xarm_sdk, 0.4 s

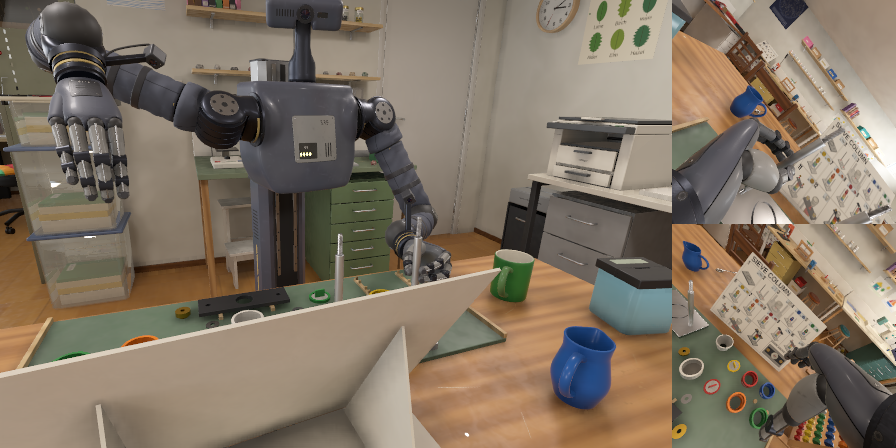R 386 -473 300, 0 0 -100, 100 0 0, 96, tips 15 -12 123, 21 106 124, 4 106 125, -13 107 122, -28 104 102. L 556 -50 132, 45 -90 -1, -90 -45 1, 9, tips 15 -34 124, 23 -58 125, 6 -59 125, -10 -43 56, -22 -42 51. Base. Camera 977 -500 411, -79 53 -31, 55 84 2
right.set_servo_cartesian([386.2, -473.0, 300.2, -179.9, -0.1, 90.1])
right.set_gripper_position(850)
right.move_thumb(14.9, -12.0, 123.1)
right.move_index(21.1, 105.6, 124.2)
right.move_middle(3.9, 106.3, 125.3)
right.move_ring(-12.6, 106.7, 121.6)
right.move_little(-28.2, 104.4, 102.2)
left.set_servo_cartesian([556.0, -49.6, 132.5, 141.1, -89.4, -24.7])
left.set_gripper_position(80)
left.move_thumb(14.9, -34.2, 123.6)
left.move_index(23.5, -57.7, 125.3)
left.move_middle(6.5, -58.7, 124.8)
left.move_ring(-10.1, -43.2, 55.6)
left.move_little(-22.0, -42.3, 50.6)
base.move(0.0, 0.0, 0.0)

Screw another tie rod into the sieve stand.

right.set_servo_cartesian([386.2, -473.1, 300.3, -179.9, -0.1, 90.1])
left.set_servo_cartesian([555.6, -51.2, 131.2, 146.9, -89.4, -30.4])
left.set_gripper_position(0)
left.move_thumb(16.2, -47.6, 119.3)
left.move_index(22.0, -49.4, 122.5)
left.move_middle(6.0, -52.6, 122.3)
left.move_ring(-10.2, -43.5, 55.4)
left.move_little(-21.6, -42.2, 50.5)
base.move(0.1, 0.0, 0.0)
